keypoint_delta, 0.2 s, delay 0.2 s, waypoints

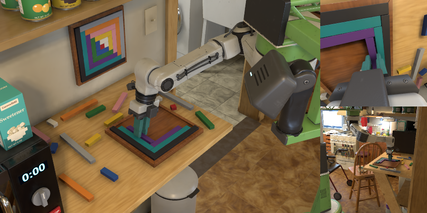R -67 894 1054, -14 98 -15, -67 -21 -71, 19. Base. Camera 1921, 0 60 80, 100 0 0

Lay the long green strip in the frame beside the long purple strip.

R512479505508502509493497493 B500500500
